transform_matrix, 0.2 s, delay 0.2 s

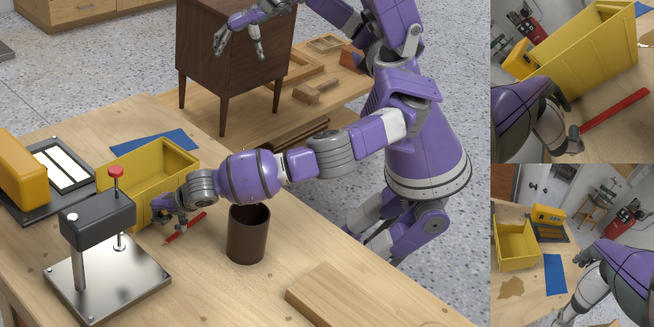R 484 17 1252, 0 0 -100, 100 0 0, 96, tips 15 -12 123, 21 106 124, 4 106 125, -13 107 122. L 618 382 946, 0 0 -100, -81 58 0, 15, tips 17 -26 106, 17 -68 108, 6 -43 74, -10 -40 66. Camera 494 1468 1977, -3 -80 -60, -100 -3 9
right matrix: 0.000 1.000 0.001 0.484 1.000 0.000 0.000 0.017 0.000 0.001 -1.000 1.252; gripper: 0.096; thumb: 0.015 -0.012 0.123; index: 0.021 0.106 0.124; middle: 0.004 0.106 0.125; ring: -0.013 0.107 0.122
left matrix: -0.583 -0.812 0.001 0.618 -0.812 0.583 -0.003 0.382 0.001 -0.003 -1.000 0.946; gripper: 0.015; thumb: 0.017 -0.026 0.106; index: 0.017 -0.068 0.108; middle: 0.006 -0.043 0.074; ring: -0.010 -0.040 0.066

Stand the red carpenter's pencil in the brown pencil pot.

right matrix: 0.000 1.000 0.000 0.484 1.000 0.000 0.000 0.017 0.000 0.000 -1.000 1.252
left matrix: -0.583 -0.812 0.002 0.617 -0.812 0.583 -0.001 0.383 0.000 -0.003 -1.000 0.924; thumb: 0.017 -0.025 0.106
